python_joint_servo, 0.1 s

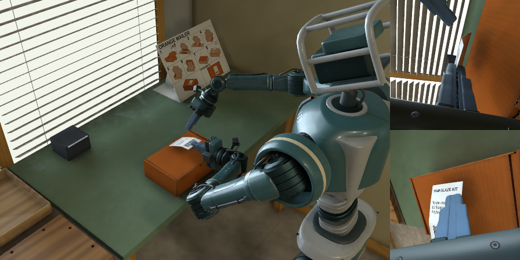R joints 70 22 -77 55 96 -54 27, 641 -69 156, 25 55 -80, 0 -82 -57, 0. L joints 46 12 -90 84 -37 -75 11, 557 -10 141, 99 -1 -14, -14 1 -99, 0. Torso joints 486. Base. Camera -294 950 1165, 53 -60 -60, -75 -66 0
right.servo_j([1.213, 0.379, -1.339, 0.959, 1.674, -0.941, 0.479])
right.gripper.move(0.000)
left.servo_j([0.807, 0.202, -1.578, 1.459, -0.653, -1.314, 0.185])
left.gripper.move(0.000)
torso.move(0.486)
base.move(0.000, 0.000, 0.000)

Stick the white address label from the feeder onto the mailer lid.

right.servo_j([1.213, 0.377, -1.339, 0.957, 1.674, -0.940, 0.478])
left.servo_j([0.799, 0.174, -1.584, 1.433, -0.661, -1.317, 0.190])
